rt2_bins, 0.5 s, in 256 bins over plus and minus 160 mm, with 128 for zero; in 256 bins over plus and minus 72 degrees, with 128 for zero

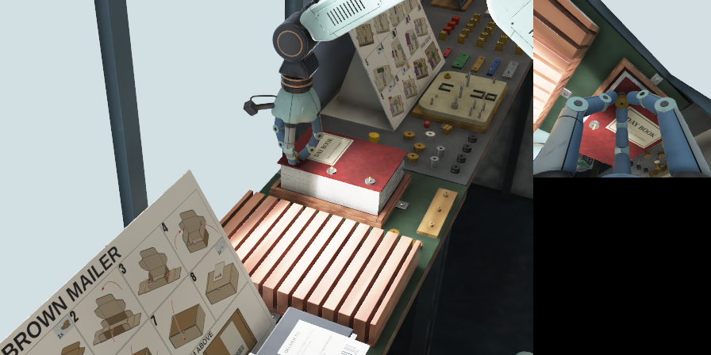R 546 153 99, 0 0 -100, 43 -90 0, 16, tips 0 -16 146, 13 8 146, -14 7 147. Base. Camera -257 1131 894, 55 -62 -56, -74 -67 0

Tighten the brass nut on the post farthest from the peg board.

0 128 128 128 128 128 127 213 128 125 129 131 129 128 124 131 129 128 128 128
